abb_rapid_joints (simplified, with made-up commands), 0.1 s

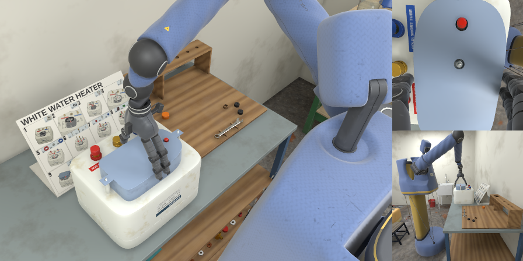R joints 121 10 -109 122 -64 19 17, 546 96 263, 0 0 -100, -100 -6 0, 152, tips 0 -91 178, 15 89 179, -15 89 179. Torso joints 705. Base. Camera -84 528 1113, 50 -52 -70, -67 -74 7
MoveAbsJ [120.9,10.4,-108.8,121.9,-63.5,19.2,17.4], v10, fine, tool0;
g_MoveTo 152.3;
Set_thumb [0.0,-90.9,177.5];
Set_index [15.2,88.9,178.8];
Set_middle [-15.2,89.4,178.7];
Set_torso [705.3];
Set_base [0.0,0.0,0.0];

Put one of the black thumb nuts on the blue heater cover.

MoveAbsJ [122.2,10.9,-107.5,121.8,-64.3,21.3,17.2], v150, fine, tool0;
Set_thumb [0.0,-91.9,177.5];
Set_index [15.2,89.5,179.3];
Set_middle [-15.2,89.9,179.2];
